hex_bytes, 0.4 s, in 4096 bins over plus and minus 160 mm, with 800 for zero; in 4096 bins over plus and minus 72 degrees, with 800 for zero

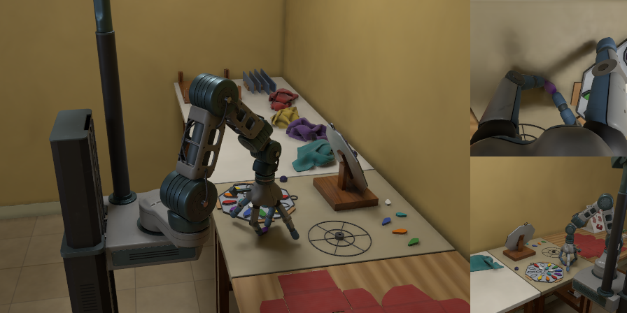R 88 861 1350, 0 100 0, 55 0 83, 29, tips 0 -24 156, 111 0 148, 0 24 156, -111 0 148. Base. Camera 884, 0 42 91, 100 0 0

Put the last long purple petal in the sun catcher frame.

87192D65B7E780381CEA08008008007BF800821800800800841800821800800800
